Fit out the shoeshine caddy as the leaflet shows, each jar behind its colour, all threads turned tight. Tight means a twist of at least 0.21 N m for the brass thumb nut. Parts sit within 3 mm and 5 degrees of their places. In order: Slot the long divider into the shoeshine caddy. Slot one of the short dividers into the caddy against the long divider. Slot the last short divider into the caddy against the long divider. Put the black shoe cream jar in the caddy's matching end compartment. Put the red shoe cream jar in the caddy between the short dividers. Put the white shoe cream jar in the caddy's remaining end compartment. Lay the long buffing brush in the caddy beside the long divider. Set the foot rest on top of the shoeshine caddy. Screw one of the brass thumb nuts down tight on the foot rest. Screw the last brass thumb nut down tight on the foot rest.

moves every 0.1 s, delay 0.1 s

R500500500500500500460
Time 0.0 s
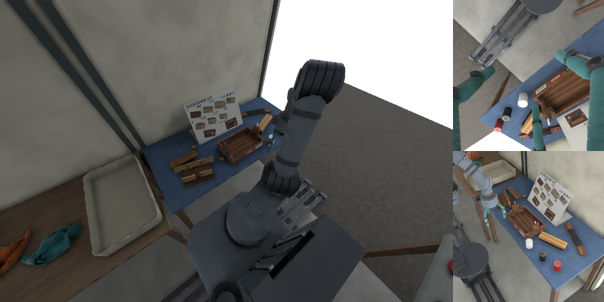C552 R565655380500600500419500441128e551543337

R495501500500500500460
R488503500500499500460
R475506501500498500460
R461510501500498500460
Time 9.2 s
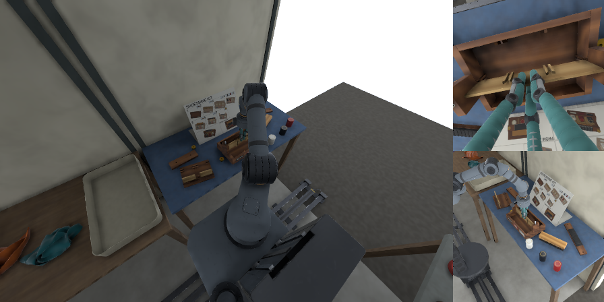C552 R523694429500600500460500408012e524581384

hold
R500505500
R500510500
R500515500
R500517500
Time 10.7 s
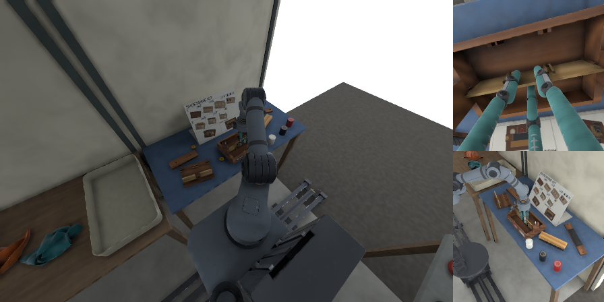C552 R523702429500600500460500408034e524587386

R500485499
R498474494
R495467487500500500503
R488475472500502500500
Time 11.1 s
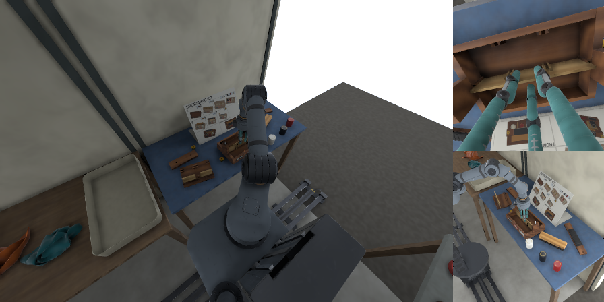C552 R523695428500600500460500408034e524582384

R482489458500504500500e493470479
R479497450499504500500
R481499449499504500500
R480500449499505500500
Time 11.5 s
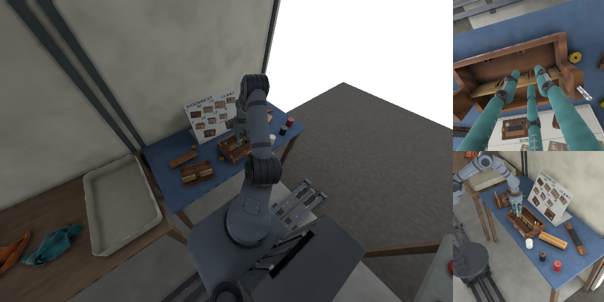C552 R516688412500600501456501410037e521568375

R479500448499505500500
R479499449499504500500
R479499449499504500500
R474500451498505500500
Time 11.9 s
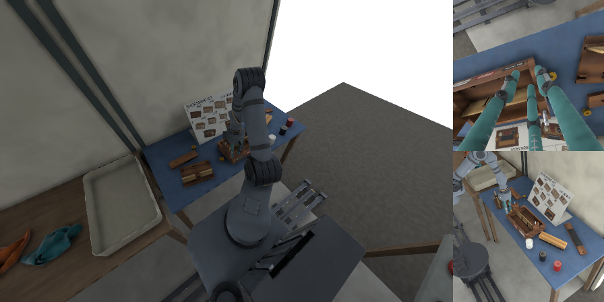C552 R508688390500600501450501413037e513560368

R469500455498505500500e473493481
R461499464499505500500e470497478
R455498472499504501500e470499477
R449499482499504501500e465501483
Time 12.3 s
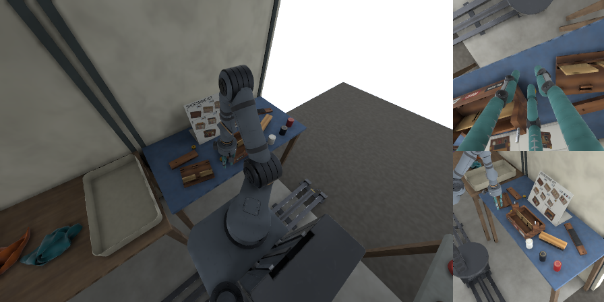C552 R495688371500600501444501417037e502556359

R446500491499505500500e463503488
R447502496499505500500
R454505497
R472509498500502501500
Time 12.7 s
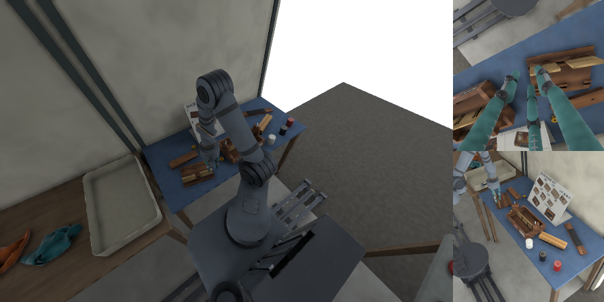C552 R473687366501600500439501421037e486557353

R488512500
R497509501
hold
hold
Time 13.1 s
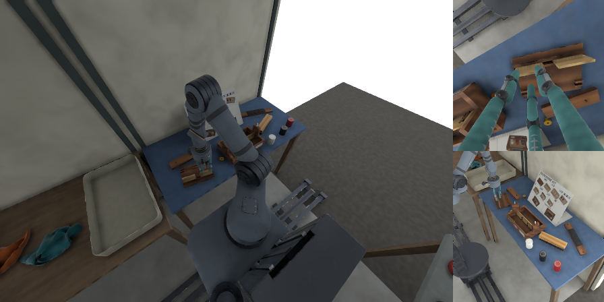C552 R465691366500600500438500422037e478561354

hold
R500506500
R500512500
R500519499
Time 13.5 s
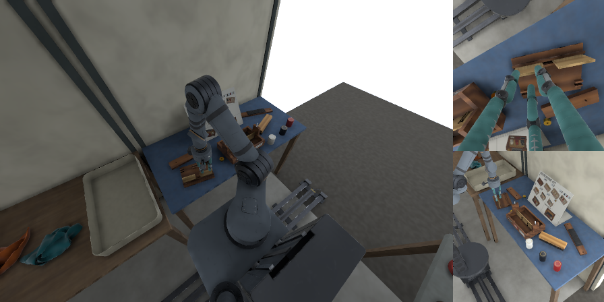C552 R465692366500600500438500422037e478562354

R500523499
R500519500
R500513501500500500470
R500507500e502507501
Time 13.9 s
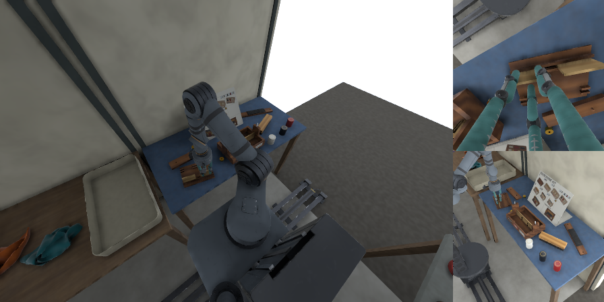C552 R465701365500600500438500422037e474569357

R500503500
hold
hold
hold
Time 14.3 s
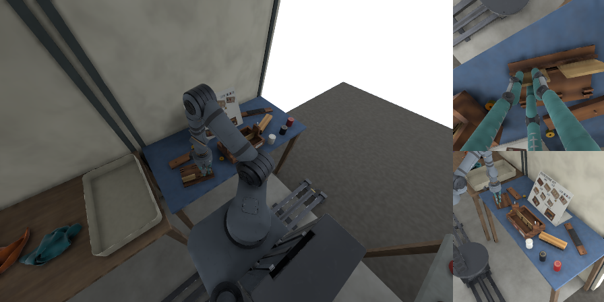C552 R465702366500600500438500422017e474570358

hold
hold
R500494500
R502486499500500500504
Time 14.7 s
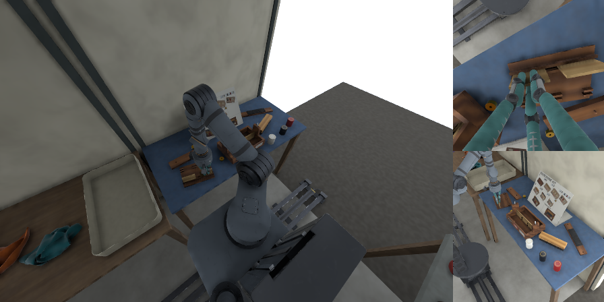C552 R465702366500600500438500422012e474570358

R511478498500504500500
R523474496500509500500
R537479494499515500500
R547487492499520500500e540486496
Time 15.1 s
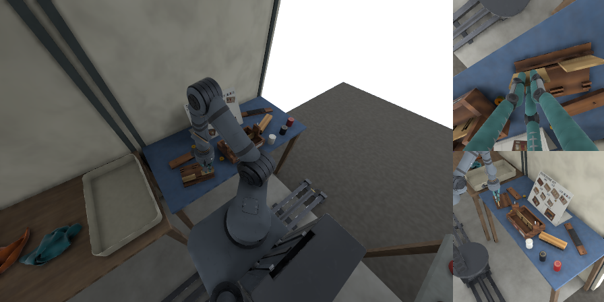C552 R470693365500600501433500426012e481562355

R551492496499522500500e547492495
R551492502500523500500e550493494
R547491514500523499500e546496500
R542492526500523499500
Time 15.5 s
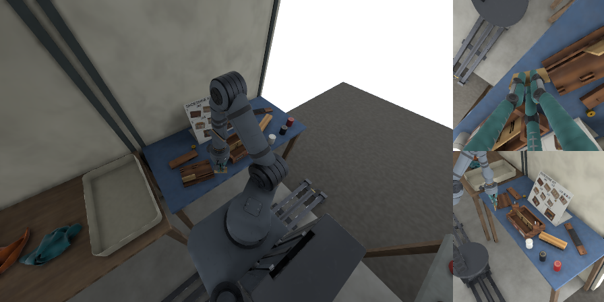C552 R490689363499600500413500451012e500558352

R533494538500523500500
R526495545500523500500
R522495548500523499500
R521495549501522499500
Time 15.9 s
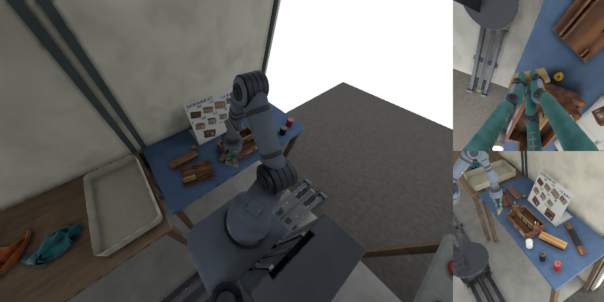C552 R505687378499600499401499483012e516559358

R520495550501522499500
R519495548501522499500
R518495545501522499500
R517495541501520500500
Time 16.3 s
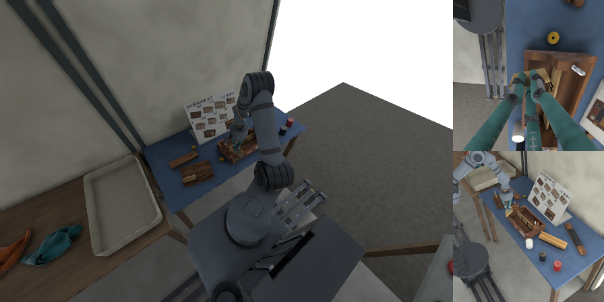C552 R514685399500600499401500516012e522563366

R513497531501514500500
R508498520501509500500
R503499509
hold
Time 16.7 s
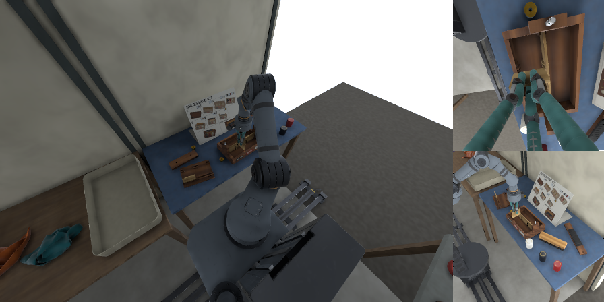C552 R519684412499600499408500538012e525567372

hold
hold
R500505500
R500510500
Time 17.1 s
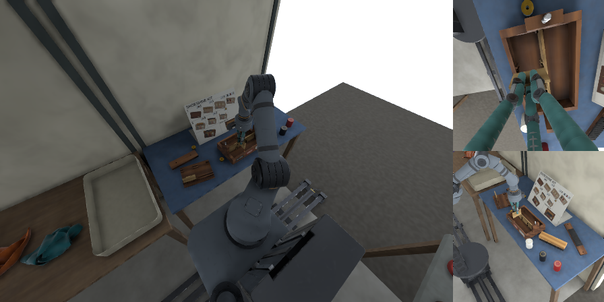C552 R520684413500600500408500539012e525567372

R500512500
R499511501
R499509502
R499507502
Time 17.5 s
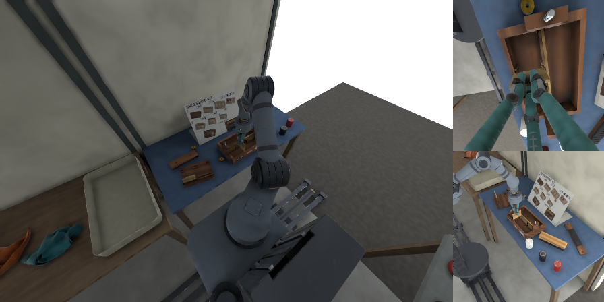C552 R520688413500600500408500539012e525570374

R499507501
R500509500
R500510500
R500509500
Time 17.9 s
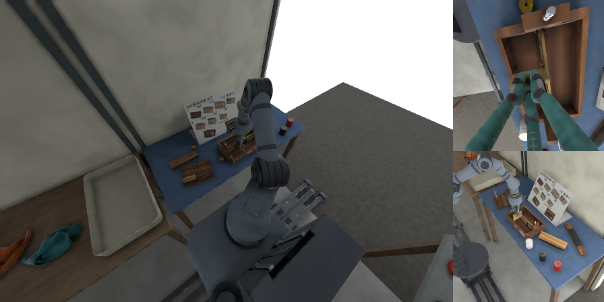C552 R519692414500600500408500539012e525573376

hold
hold
R500500500
hold
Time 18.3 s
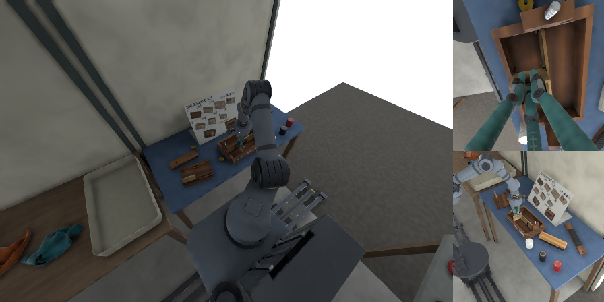C552 R519694413500600500408500539012e525574377

R500501500
R500505500
R500510500
R500515500
R500517500
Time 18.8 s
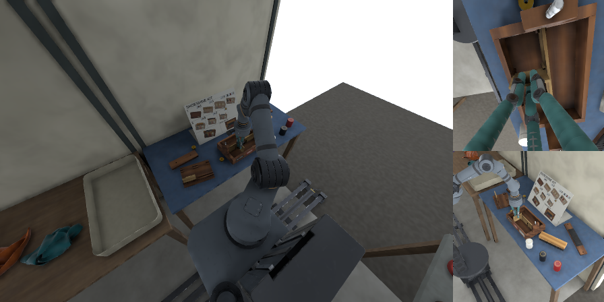C552 R519696413500600500408500539012e524576378

R500514500
R500509500501501499518
hold
R500501499500500500500
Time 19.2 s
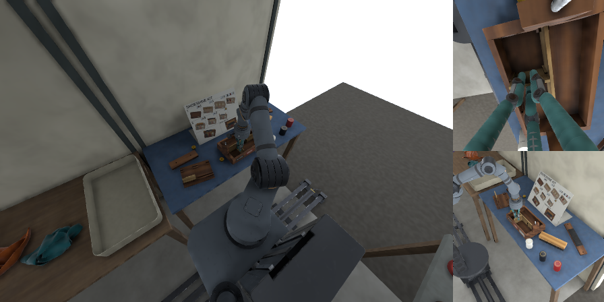C552 R519702413500600500408500539014e524580379

hold
hold
hold
hold
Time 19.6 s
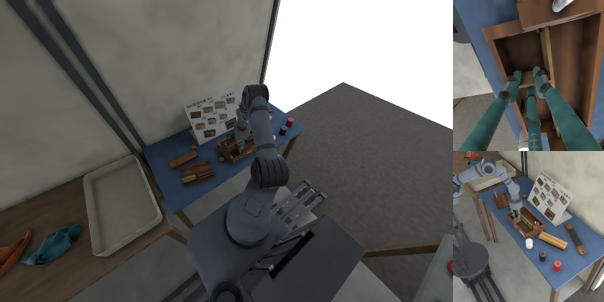C552 R519702413500600500408500539030e524580379

hold
R500493500
R500485500
R498473499
R496463497e501476483
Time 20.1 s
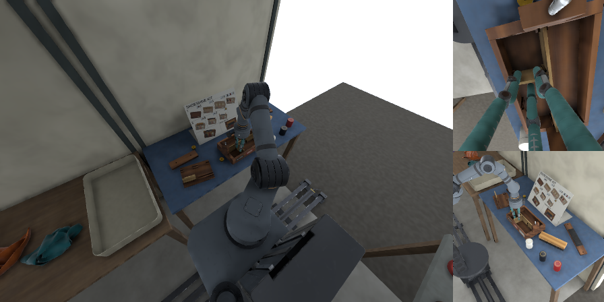C552 R519698413500600500408500540030e524578378

R492458494
R488459490
R481464486499497500500
R475471483499494500506
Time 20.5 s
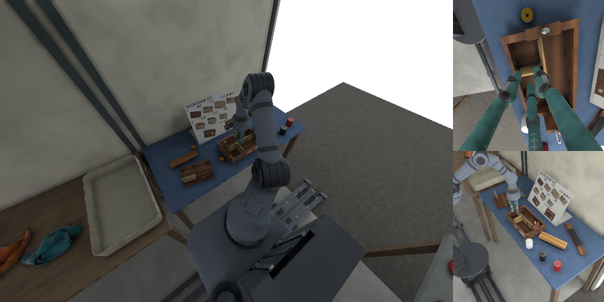C552 R515680410500600501408500539030e523565370

R469479479499489500500
R466487475499485500500
R463496474499482500500
R462503473499481500500
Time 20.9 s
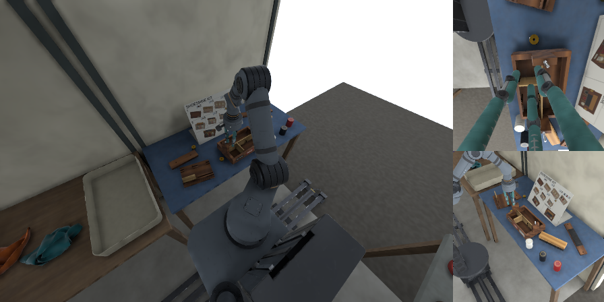C552 R502672401500600501402500522036e517557362

R463508474500481500500
R464510475500482500500
R464512474499482500500
R465512474499482500500
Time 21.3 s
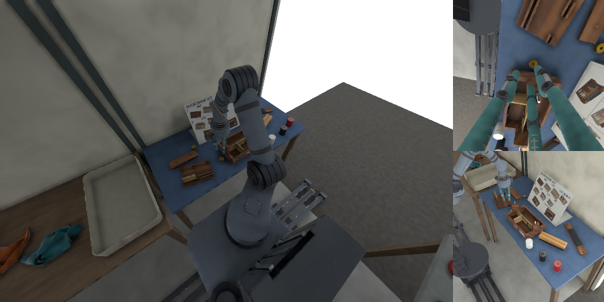C552 R486675390500600501400500494036e506555358

R464512474500482501500
R464512475500482501500
R465512475500482500500e473508491
R465513475500482500500
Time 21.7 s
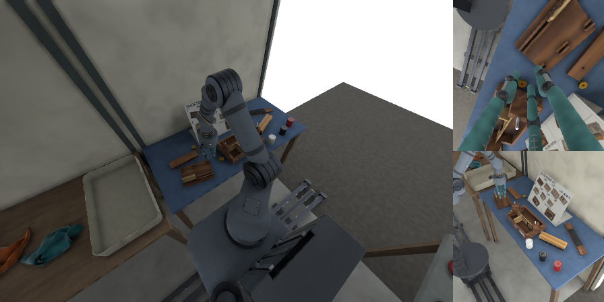C552 R471681378500600500406500467036e494557355

R465513474499482501500
R464512474499482501500
R464512474500482500500
R464512475500482500500
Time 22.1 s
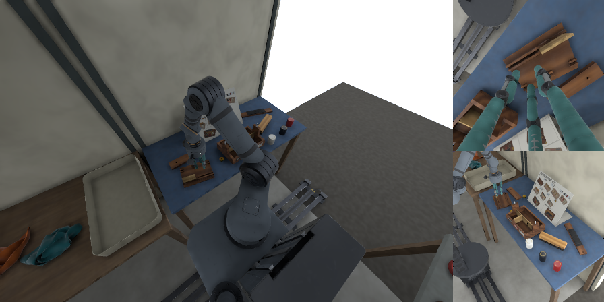C552 R456686367500600500418500443036e481561350

R466511476500483501500
R469510478500484501500
R478507483500488501500
R486505490499493500500
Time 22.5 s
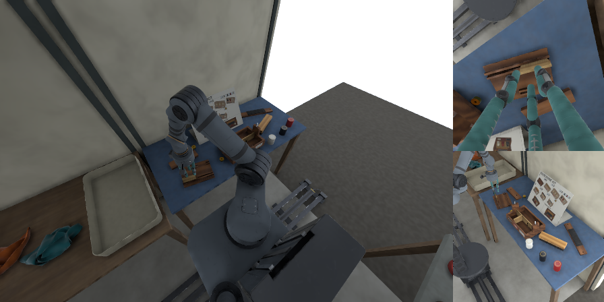C552 R442691357500600501435501424036e469565345

R494502496499497500500
hold
R501500500
hold
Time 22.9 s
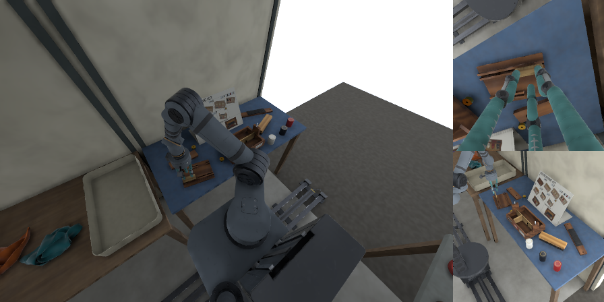C552 R440692356500600500438500422036e465566344

R500501500
R500506500
R501512501
R501518501
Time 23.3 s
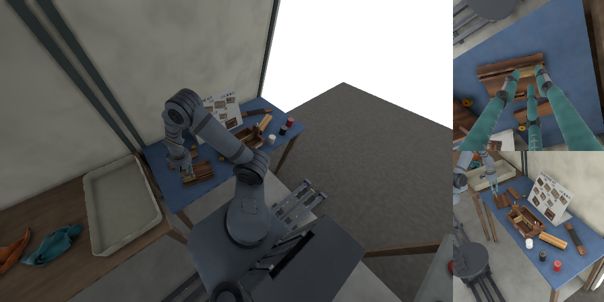C552 R440693356500600500438500422036e465567344

R500522501
R500520500
R500514500501500501472
R500507500
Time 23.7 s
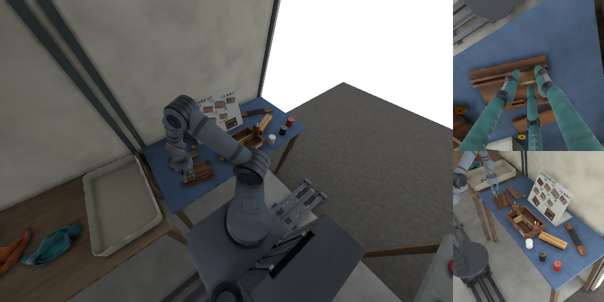C552 R440702356500600500438500422036e461573346

hold
hold
hold
hold
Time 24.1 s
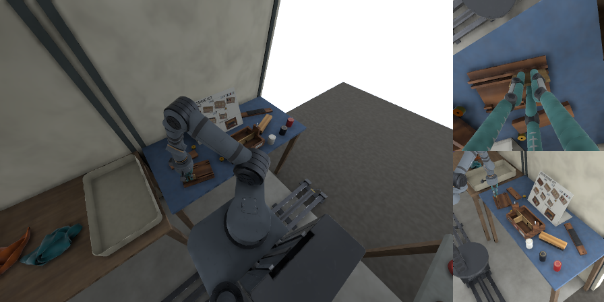C552 R440703356500600500438500422013e461574346

hold
R500493500
R498484498500501500496
R492474492500507500500
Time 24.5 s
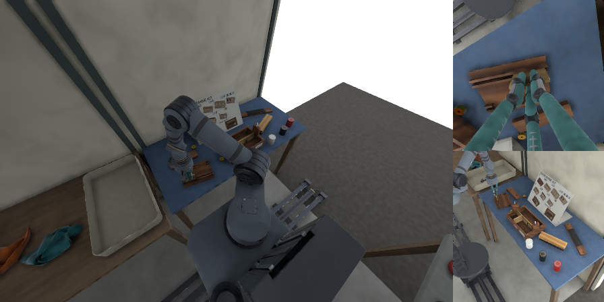C552 R440701356499600500437500422012e461573346

R484467485500515499500e504480482
R474468477499525499500e497482479
R466471471499533500500e490485477
R463474467500537500500e487488474
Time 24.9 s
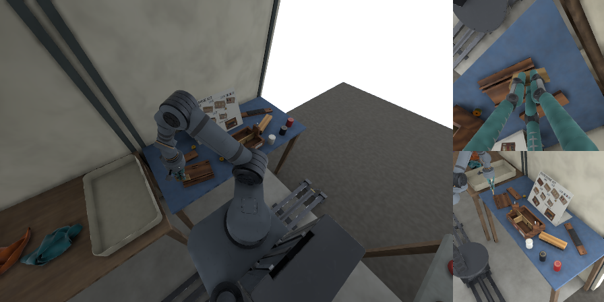C552 R431688348500600500418500442012e462565339

R462475467500538500500
R463475467500538500500
R464475468499537500500
R465476469499536500500
